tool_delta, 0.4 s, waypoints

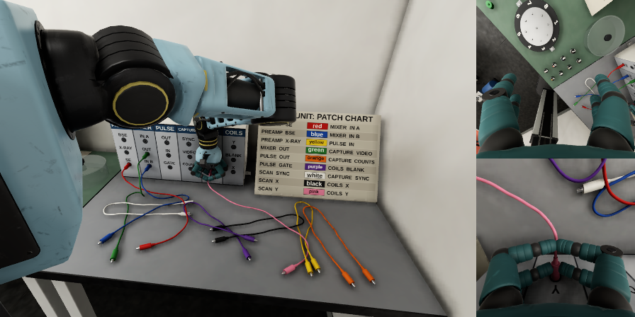R -88 475 706, 0 100 0, -100 0 9, 0, tips 19 -5 108, 19 6 108, -19 11 107, -19 -11 107. L -662 159 548, 0 100 0, 69 0 73, 112, tips 19 66 131, 19 -66 131, -19 -66 131, -19 66 131. Base. Camera 520, 1 48 88, 100 -3 0

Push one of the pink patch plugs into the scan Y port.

R502499500500500500500t500511491i500483485m500485488r500515488 L500500500 B500500500
